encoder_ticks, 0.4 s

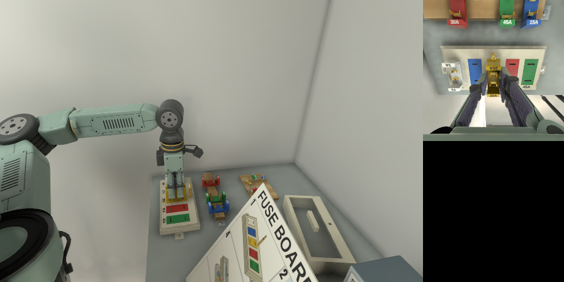R joints -90 106 74 119 68 96 -8, 578 178 63, 0 0 -100, -42 -91 0, 23. Torso joints 582. Base. Camera 336 -334 524, 53 71 -46, 81 -59 2
1025,3259,2889,3402,2818,3135,1962,23,582,0,0,2048

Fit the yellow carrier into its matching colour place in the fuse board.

1021,3257,2892,3411,2824,3127,1953,0,582,0,0,2048
